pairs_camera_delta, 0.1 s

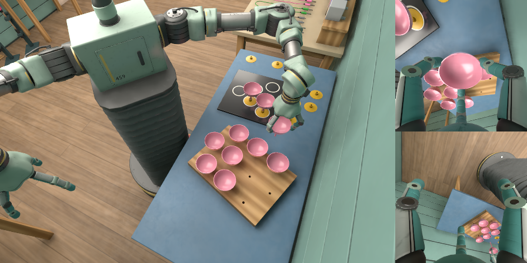R -418 148 617, 8 54 84, 53 -74 42, 142, tips 0 -82 147, 71 41 147, -71 41 147. L 316 -30 885, 7 54 84, 90 33 -29, 76, tips 0 45 146, 40 -23 146, -40 -23 146. Base. Camera 952, -8 -54 -84

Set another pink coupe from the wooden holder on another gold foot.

R: position x=+0 y=+0 z=+0 | L: position x=+42 y=-45 z=+30 rotation rx=+0.2 ry=+0.1 rz=-0.1 grip=-15 thumb thumb_x=+0 thumb_y=-12 thumb_z=-2 index index_x=-17 index_y=+10 index_z=-4 middle middle_x=+17 middle_y=+10 middle_z=-4 | base forward=+0 left=+0 turn_left=+0.0
